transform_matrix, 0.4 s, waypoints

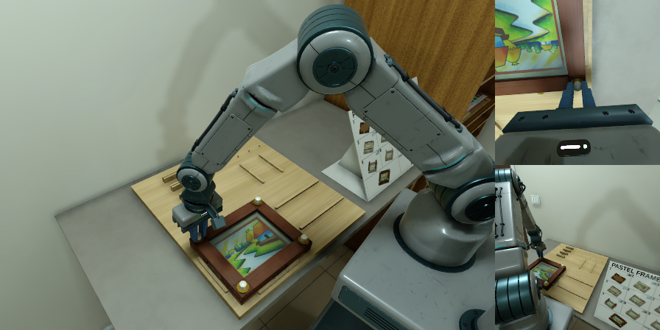R 506 288 77, 8 -1 -100, 13 99 0, 15. Base. Camera 88 612 731, 49 -60 -63, -75 -66 4
matrix: -0.989 0.125 0.084 0.506 0.125 0.992 -0.009 0.288 -0.084 0.001 -0.996 0.077; gripper: 0.015
base: 0.000 0.000 0.000

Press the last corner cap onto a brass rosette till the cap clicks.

matrix: -0.987 0.135 0.084 0.506 0.135 0.991 -0.001 0.288 -0.083 0.011 -0.996 0.077; gripper: 0.050
base: -0.001 0.000 0.001
